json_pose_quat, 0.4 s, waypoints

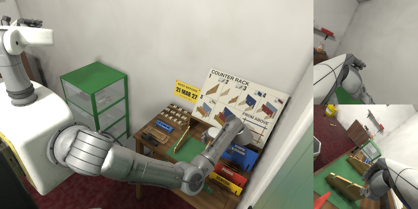R 692 -390 119, 23 16 -96, -1 99 16, 20, tips 16 32 134, 25 69 135, 6 69 135, -11 43 71. L 387 490 597, 90 -25 -35, -34 -91 -23, 104, tips 9 10 133, 25 -112 135, 6 -113 135, -11 -113 131. Base. Camera -112 -583 947, 66 45 -61, 60 -80 5
{"right": {"position": [0.692, -0.390, 0.119], "rotation": [0.118, 0.004, 0.990, 0.081], "gripper": 0.020, "thumb": [0.016, 0.032, 0.134], "index": [0.025, 0.069, 0.135], "middle": [0.006, 0.069, 0.135], "ring": [-0.011, 0.043, 0.071]}, "left": {"position": [0.387, 0.490, 0.597], "rotation": [0.007, 0.792, -0.212, 0.572], "gripper": 0.104, "thumb": [0.009, 0.010, 0.133], "index": [0.025, -0.112, 0.135], "middle": [0.006, -0.113, 0.135], "ring": [-0.011, -0.113, 0.131]}, "base": [0.000, 0.000, 0.000]}

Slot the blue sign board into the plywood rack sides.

{"right": {"position": [0.692, -0.407, 0.188], "rotation": [0.137, 0.199, 0.969, 0.043], "thumb": [0.015, 0.033, 0.134], "index": [0.025, 0.068, 0.135], "middle": [0.006, 0.068, 0.135]}, "left": {"position": [0.386, 0.490, 0.597]}}
